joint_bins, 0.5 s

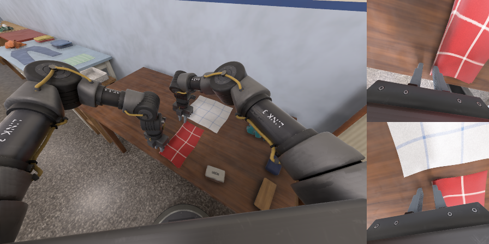R joints 94 -8 -129 48 -60 28 10, 641 -55 145, 1 1 -100, -61 -79 -1, 25. L joints 96 9 -115 106 -66 -2 148, 456 85 145, 1 1 -100, -61 -79 -1, 25. Torso joints 679. Base. Head -6 49. Camera 128 -7 712, 66 -7 -75, -10 -100 0

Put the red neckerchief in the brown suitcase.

152 138 143 148 117 131 131 74 156 130 140 142 115 150 140 74 127 128 128 128 128 128
